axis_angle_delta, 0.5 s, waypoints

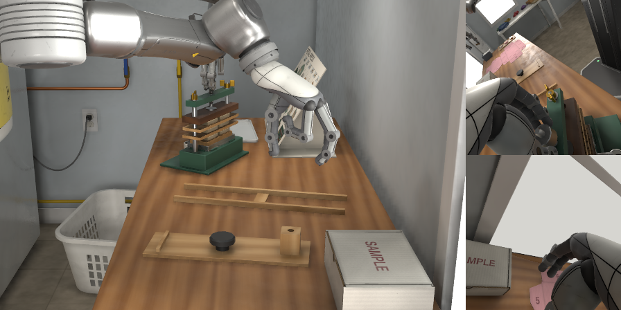R 703 -295 302, 0 0 -100, 86 -51 0, 66, tips 12 10 134, 26 92 136, 7 92 135, -11 44 71. L 546 560 232, -1 1 -100, 14 99 1, 26, tips 15 -29 134, 26 -70 135, 7 -72 136, -11 -46 60. Base. Camera 584 -1365 639, 1 95 -31, 100 -1 0

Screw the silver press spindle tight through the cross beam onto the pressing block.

right position: 0.0 -0.1 0.0; gripper: 6.6; thumb: 0.0 -0.1 0.0; middle: 0.0 0.0 0.0; ring: 0.0 0.0 0.0
left position: -0.1 0.0 0.1; rotation: 0.00 -0.01 1.00 62.9; gripper: 3.9; thumb: -0.1 0.6 0.0; index: -0.1 -0.8 0.0; middle: 0.0 -0.6 0.0; ring: 0.0 0.3 1.1
base: 0.0 0.0 0.0
